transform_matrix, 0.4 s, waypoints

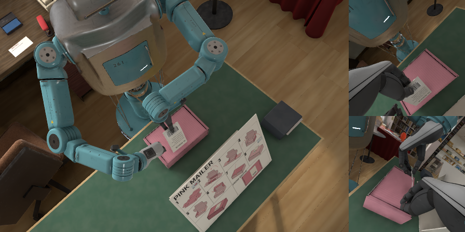R 502 -94 926, -14 5 -99, 0 100 5, 0, tips 14 41 123, 21 51 125, 4 49 124. L 466 3 971, 53 10 -84, 83 14 54, 0, tips 15 -40 124, 21 -51 125, 4 -50 124. Base. Camera 809 -87 1949, -36 12 -92, 51 86 -9
right matrix: -0.990 -0.004 -0.141 0.502 -0.011 0.999 0.053 -0.094 0.141 0.054 -0.989 0.926; gripper: 0.000; thumb: 0.014 0.041 0.123; index: 0.021 0.051 0.125; middle: 0.004 0.049 0.124
left matrix: -0.176 0.827 0.535 0.466 0.984 0.144 0.102 0.003 0.008 0.544 -0.839 0.971; gripper: 0.000; thumb: 0.015 -0.040 0.124; index: 0.021 -0.051 0.125; middle: 0.004 -0.050 0.124
base: 0.000 0.000 0.000

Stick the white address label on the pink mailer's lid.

right matrix: -0.990 0.000 -0.139 0.506 -0.007 0.999 0.051 -0.084 0.139 0.052 -0.989 0.924; thumb: 0.015 0.043 0.123; index: 0.021 0.048 0.124
left matrix: -0.161 0.827 0.538 0.452 0.979 0.067 0.190 -0.001 0.121 0.558 -0.821 0.946; thumb: 0.015 -0.049 0.121; index: 0.020 -0.046 0.123; middle: 0.004 -0.048 0.123
